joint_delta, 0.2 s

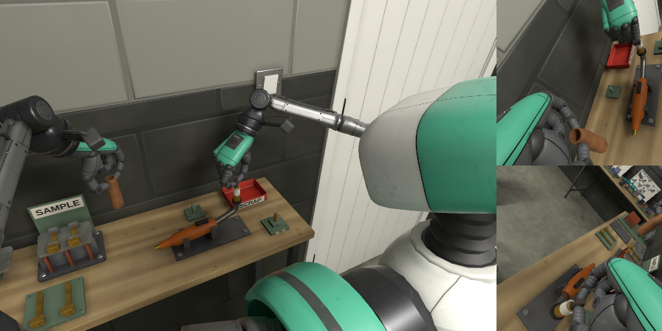R joints 97 13 -76 65 113 -81 -56, 520 71 149, 1 -1 -100, -32 95 -1, 0, tips 16 35 106, 19 55 108, 6 45 63, -10 43 56, -22 42 50. L joints -48 108 74 87 118 -74 -31, 528 351 242, 0 0 -100, -70 72 0, 8, tips 19 -31 108, 18 -63 109, 6 -45 63, -10 -43 56, -22 -42 51. Torso joints 226. Base. Camera -53 342 639, 73 -39 -56, -47 -88 1

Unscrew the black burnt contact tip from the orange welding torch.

R499440517400524401348501t501501500i501498499m500500499r500499500l501500500 L502499501503499499503492t503473481i506527480m500500500r500500500l500500500 B500500500
